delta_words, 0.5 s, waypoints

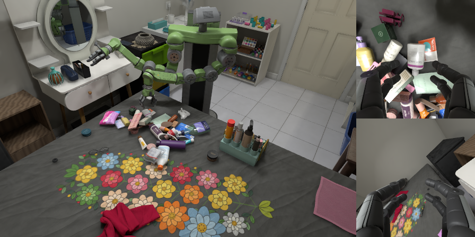R -580 701 1516, -52 17 -84, -55 69 48, 40, tips 18 -28 147, 18 28 146, -18 28 147, -18 -28 147. L -207 1058 1508, -8 99 -8, 86 11 51, 67, tips 18 42 146, 18 -42 147, -18 -42 147, -18 42 147. Base. Camera 1163, 2 62 79, 100 -3 0

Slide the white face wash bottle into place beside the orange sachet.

R right 1 open 1t500500500i500500500m500500500r500500500 L left 6 down 81 near 5 cw 1 open 1t500500500i500500500m500500500r500500500 B500500500
